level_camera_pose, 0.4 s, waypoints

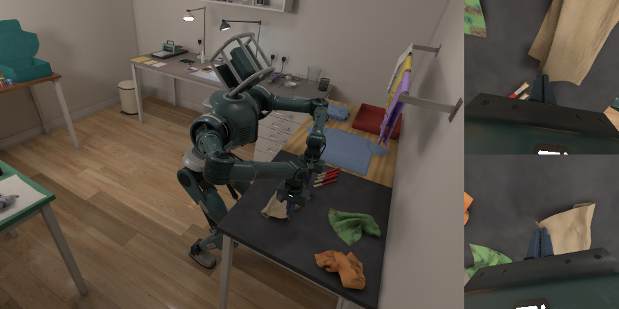R 278 773 747, 7 100 -1, -86 7 51, 2. L 390 773 942, 4 100 -5, -86 6 51, 2. Base. Camera 1592, 4 57 82, 100 -6 0
R569693437507600499414507551002 L598693486504600495414506551002 B500500500

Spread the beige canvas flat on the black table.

R571675436517598494416517551000 L599675485513599489415517550000
